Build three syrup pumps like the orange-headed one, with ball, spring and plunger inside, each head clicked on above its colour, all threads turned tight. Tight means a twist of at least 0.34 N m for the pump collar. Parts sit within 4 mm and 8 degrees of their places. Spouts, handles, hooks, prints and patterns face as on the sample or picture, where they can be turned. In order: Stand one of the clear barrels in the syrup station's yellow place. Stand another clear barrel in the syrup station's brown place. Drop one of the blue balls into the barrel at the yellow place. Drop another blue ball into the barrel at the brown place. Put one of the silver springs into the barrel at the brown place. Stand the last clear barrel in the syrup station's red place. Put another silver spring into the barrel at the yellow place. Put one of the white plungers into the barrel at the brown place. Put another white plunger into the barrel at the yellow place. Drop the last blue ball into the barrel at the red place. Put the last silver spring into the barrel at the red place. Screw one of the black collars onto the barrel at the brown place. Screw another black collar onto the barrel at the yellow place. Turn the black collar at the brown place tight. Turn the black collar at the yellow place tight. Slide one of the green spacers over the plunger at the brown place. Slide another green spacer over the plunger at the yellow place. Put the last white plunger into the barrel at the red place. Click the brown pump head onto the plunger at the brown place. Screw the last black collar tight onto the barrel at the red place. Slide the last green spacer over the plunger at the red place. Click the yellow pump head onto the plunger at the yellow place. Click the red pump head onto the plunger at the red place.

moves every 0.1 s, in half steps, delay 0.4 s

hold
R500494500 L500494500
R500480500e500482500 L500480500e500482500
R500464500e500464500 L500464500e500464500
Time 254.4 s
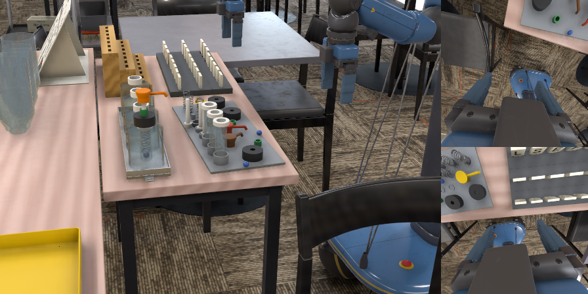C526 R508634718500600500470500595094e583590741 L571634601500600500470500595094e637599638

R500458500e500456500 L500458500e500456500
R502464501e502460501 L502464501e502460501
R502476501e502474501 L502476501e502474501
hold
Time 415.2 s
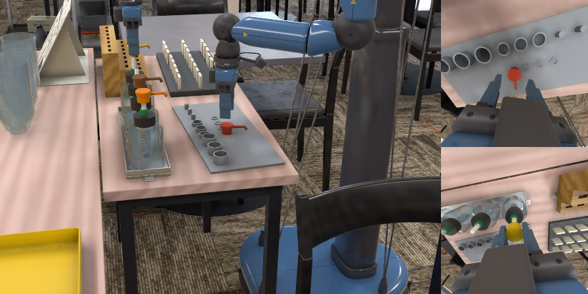C526 R439626661500600500487500599033e510582694 L505660634501600500514500599054e579594606

hold
hold
R500506498 L500506500
R500512498 L500514500
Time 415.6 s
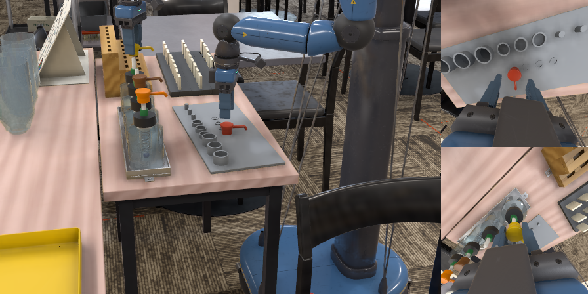C526 R439625661500600500531500595033e510582694 L505660634501600500514500599054e579594606

R500512498 L502520500
R500512500 L502524500
R500516500 L500530500
R500520500 L500534500
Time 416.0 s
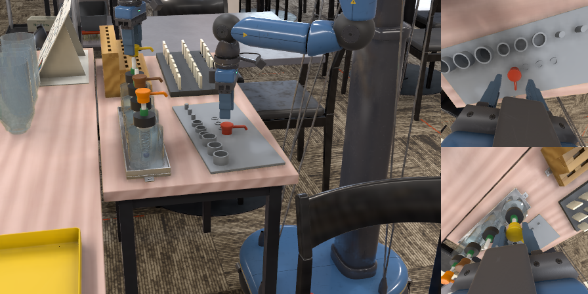C526 R439626661500600500531500595033e510582694 L505660634501600500514500599054e579594606

R502528500 L500532500
R501534502 L498524500
R501540502 L496518499
R501544502 L494512499
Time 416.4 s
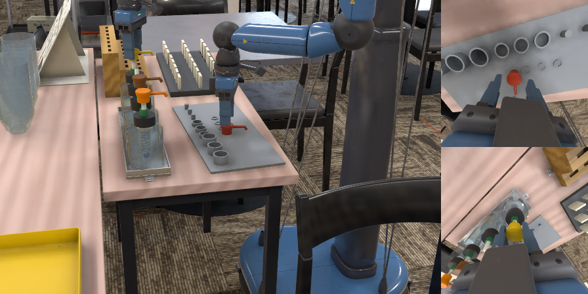C526 R439629661500600500531500595033e510582694 L505666634501600500514500599054e578594607

R500536500 L494506499
R501534502
R501520502499500498500 L496502501500500500500
R501504502
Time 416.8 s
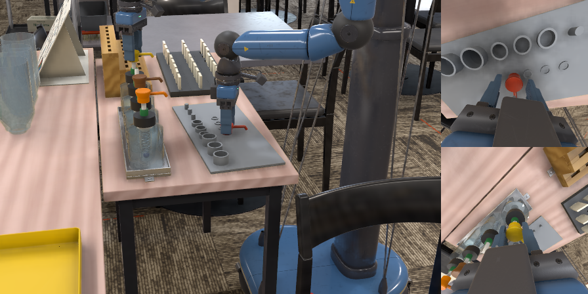C526 R439631661499600500531500595034e511582694 L506672634500600500514500599054e577594607

R500494500 L496500499
R500488500
R502494500
R502506500
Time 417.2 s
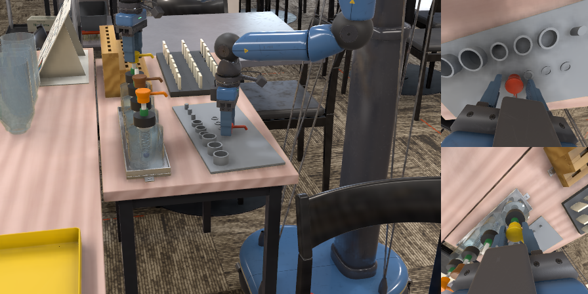C526 R439631661499600500531501595033e511582694 L505672634500600500514500599054e577594607

R502508500
R502506500
hold
hold
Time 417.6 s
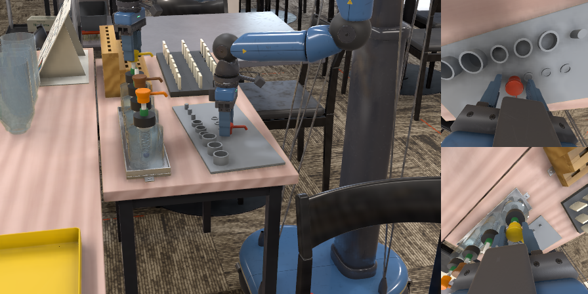C526 R439630661501600500531500595033e511582694 L505673634500600500514500599054e577594607

R500504500500500498514 L498500500500500500470
hold
hold
hold
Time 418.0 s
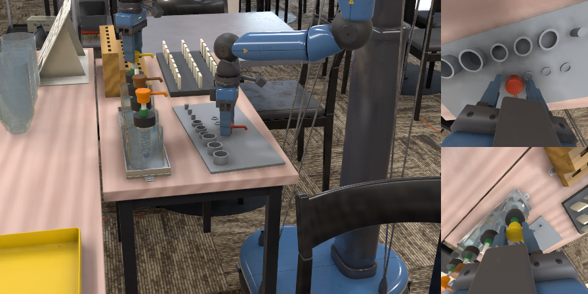C526 R439631661500600500531500595033e511583695 L505672634500600500514500599054e578594607

hold
hold
R502498500
R502494500 L502496500
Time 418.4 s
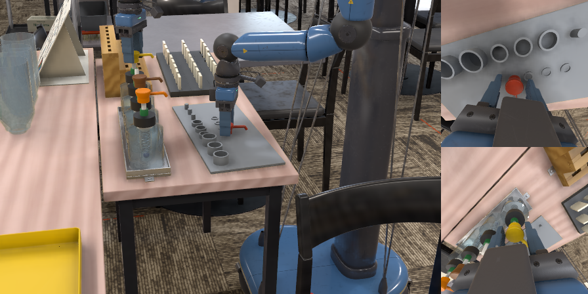C526 R439631661501600500531500595047e511582695 L505673634500600500514500599046e577594607

R500490500 L500490500
R500480500 L498478500
R500468500 L496464501
R503466503 L487446501
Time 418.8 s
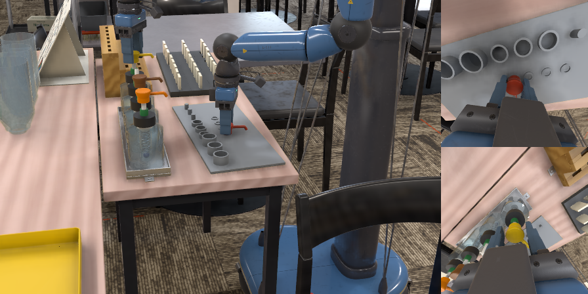C526 R439631661501600500531500595047e511582695 L505673634500600500514500599033e577594607

R508472508500496500500 L477432501500498500500
R520484519500490500500 L458428503
R533496532500486500500 L440430502500498500500
R548502550500478502500 L425434503500496500500
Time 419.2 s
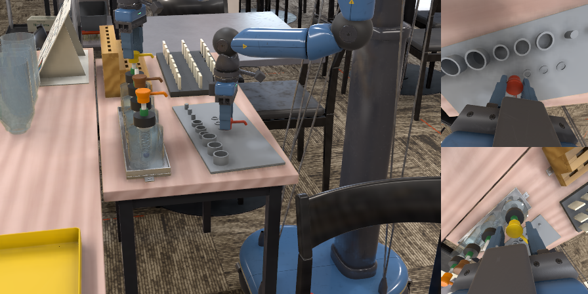C526 R439627661501600500531500595047e510582694 L504668634500600500514500599033e578594607

R559504563500472502500 L419438504
R566508569500468502500 L417440503500496500500
R570512572501466502500 L415440503
R571514572501466502500 L415440503500496500500
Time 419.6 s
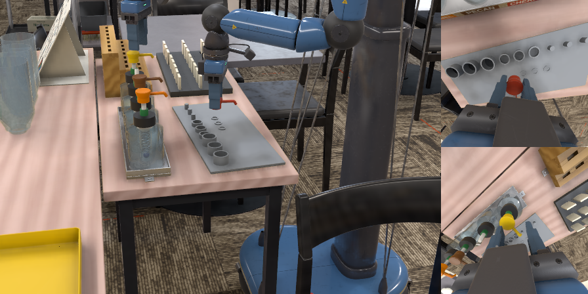C526 R444623665500600500525500597047e514585697 L495652634500600500512500599033e571594609

R571516572502466500500 L415442503
R571518572502466499500 L413448502500496500500
R570518572503466497500 L413454502
R570518572501468496500 L419470502500498502500
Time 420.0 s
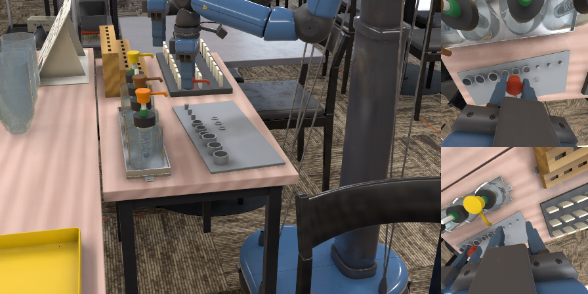C526 R458624680498600499501501600047e530591706 L476639635500600500510500600033e553592614

R570518570501468496500 L430486502500496502500
R562516560502470499500 L450496503
R552512551502476499500 L469500501
R537508535502484500500 L486502499
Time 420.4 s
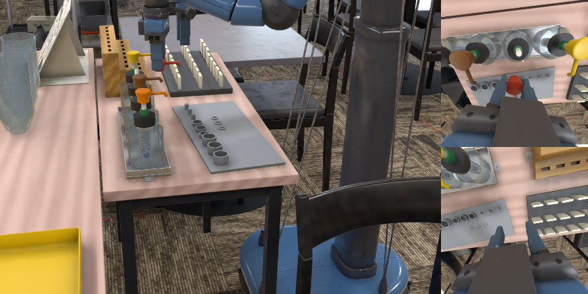C526 R474628696498600499475500597047e549594713 L457627635501600500507499600033e533584618

R522506521500490500500
R510502511
hold
hold
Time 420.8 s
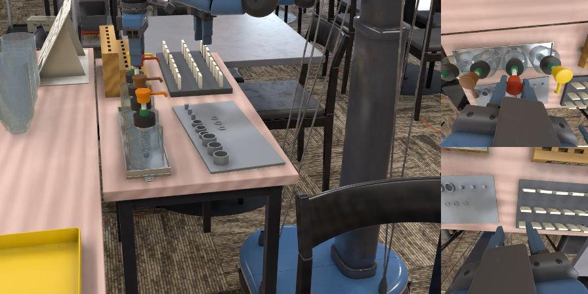C526 R487632710500600500454500589047e565593714 L445625636500600500505500600033e523577619

L500506500
L500512500
L500514500
L500512500
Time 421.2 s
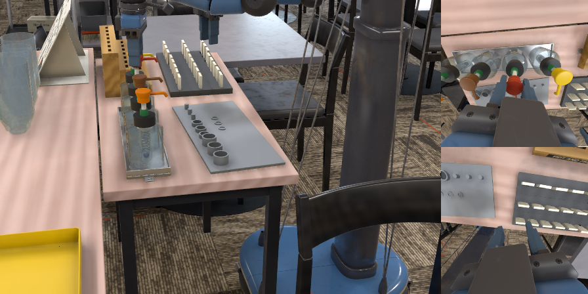C526 R490632713500600499450501587047e568593714 L445626635500600500505500600033e522577619

L500516500
R500500500500498500500 L500520500
R500500500 L502526500
L502532500
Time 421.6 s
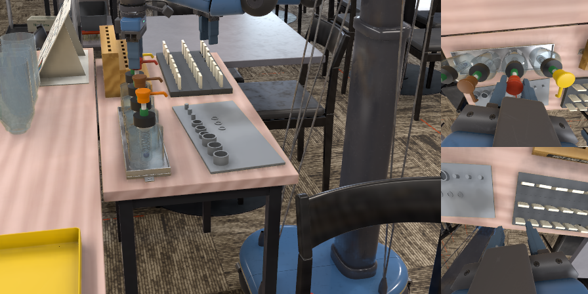C526 R490632713500600500450500587047e568593714 L445628635500600500505500600033e522577619

L502538499
L503542497
L503542497
L503532497
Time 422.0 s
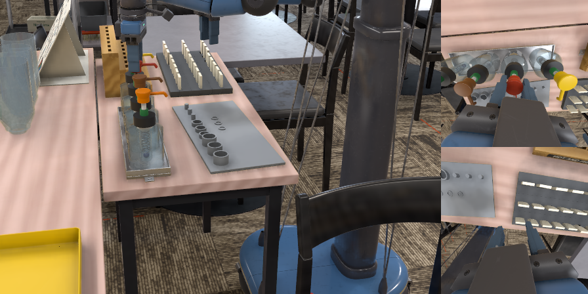C526 R491632713500600500450500586047e568593714 L444629636499600500505500600033e522577619

L505518497
L505502497
L502492499
L502486500
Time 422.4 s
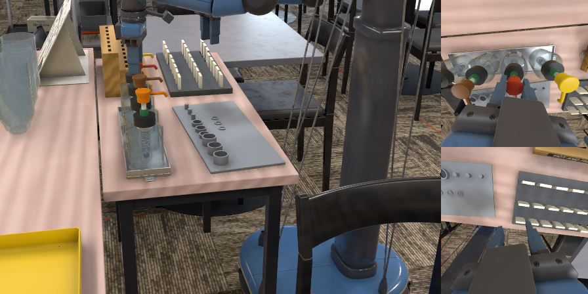C526 R491632713500600500450500586047e568593714 L444631636499600500505500600033e522577619

L502496500
L502508500
L502508500
hold
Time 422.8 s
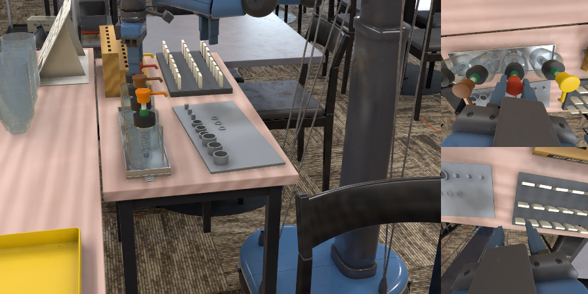C526 R490632713500600500450501586047e568593714 L444630635500600500505500600033e523578619

hold
L500502498500500498514
hold
hold
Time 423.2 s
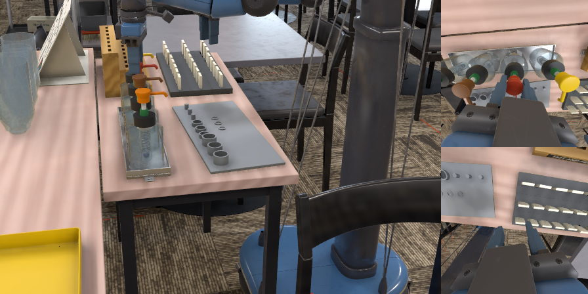C526 R491632713500600500450500586047e568593714 L445631636499600500505500600033e523578619

hold
hold
hold
L500498502
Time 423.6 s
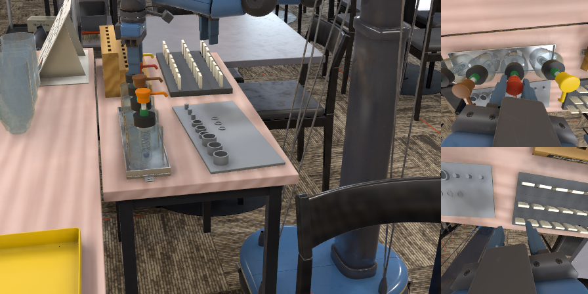C526 R490632713500600500450500586047e568593714 L444631635500600501505499600033e523577619

L500494502
L500490500
L500478500
L502466499
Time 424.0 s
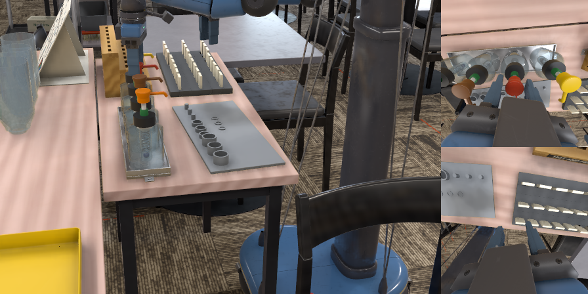C526 R490632713500600500450500586047e568593714 L445631635500600500505500600047e523577619

L505464497
L512472494
L527484488500500502500
L544496477
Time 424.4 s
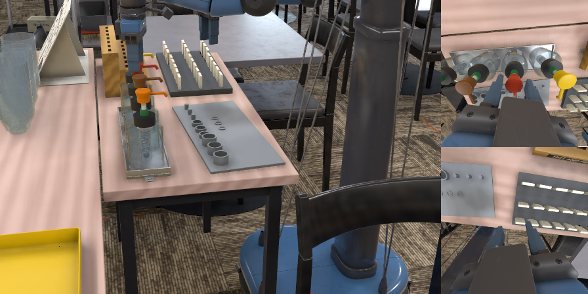C526 R490632713500600500450500586047e568593714 L445627635500600500505500600047e522577619

L564502466500500502500
L579502459499500504500
L591502455
L593502454500500502500
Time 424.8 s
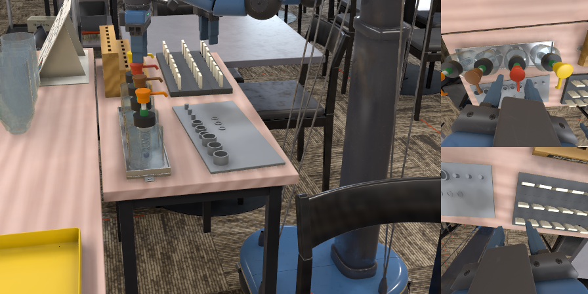C526 R490632713500600500450501586047e568593714 L449622633499600500505500600047e525579618

L593504454501500504500
L591504453
L579504459500500502500
L565502466
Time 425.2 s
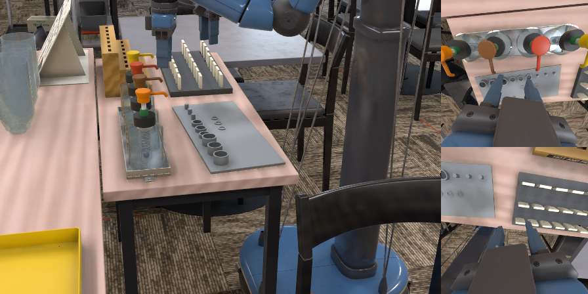C526 R490632713500600500450501586047e568593714 L467623624496600500505500600047e541588613

L547502476
L530502486500500500500
L514502493
hold
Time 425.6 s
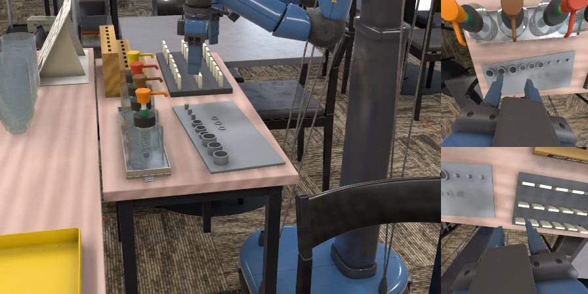C526 R490632713500600500450501586047e568593714 L486623615493600501505500600047e562593609

hold
hold
hold
hold
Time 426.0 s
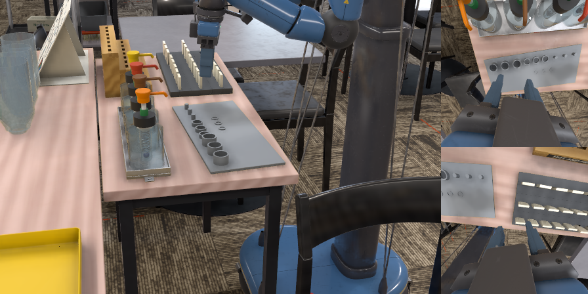C526 R490632713500600500450500586047e568593714 L491624612493600501505500600047e570594608

hold
hold
hold
hold
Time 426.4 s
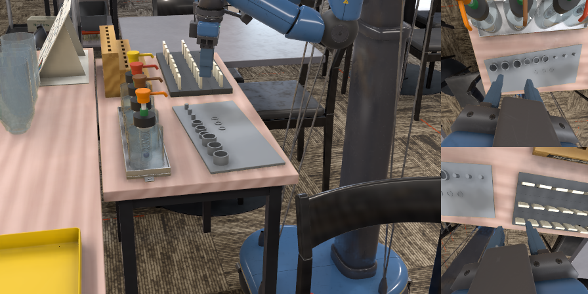C526 R490632713500600500450500586047e568593714 L491624612493600501505500600047e570594608

hold
hold
hold
hold
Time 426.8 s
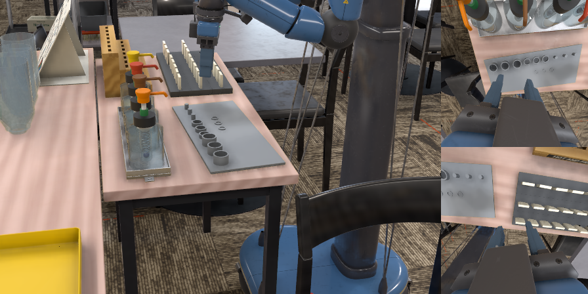C526 R490632713500600500450500586047e568593714 L491624612493600501505500600047e570594608

done
